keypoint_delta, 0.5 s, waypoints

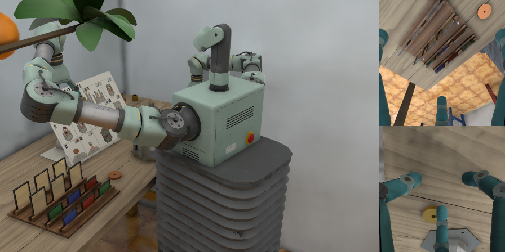R 44 813 1931, 0 100 0, -62 0 -78, 62, tips 0 -39 147, 34 19 147, -34 19 147. L -424 532 1261, 0 100 0, 67 0 74, 142, tips 0 82 147, 71 -41 147, -71 -41 147. Base. Camera 854, 1 43 90, 100 -1 0

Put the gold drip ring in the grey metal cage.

R442499522502500492499500506t500500500i500500500m500500500 L500500500
